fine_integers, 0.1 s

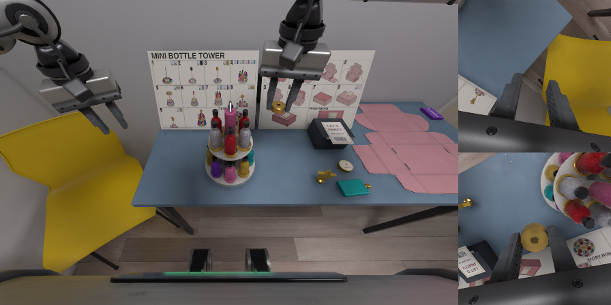R 426 -119 269, 0 -1 -100, 17 99 -1, 33. L 399 287 226, 0 0 -100, -46 89 0, 32. Base. Head 0 53. Camera 114 0 489, 61 0 -80, 0 -100 0
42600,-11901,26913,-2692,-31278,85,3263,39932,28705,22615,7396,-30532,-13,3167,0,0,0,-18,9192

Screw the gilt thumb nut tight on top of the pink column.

42746,-6794,28899,-792,-31382,-1,2357,39941,28703,22653,7410,-30544,-20,3167,-1,2,1,-16,9189
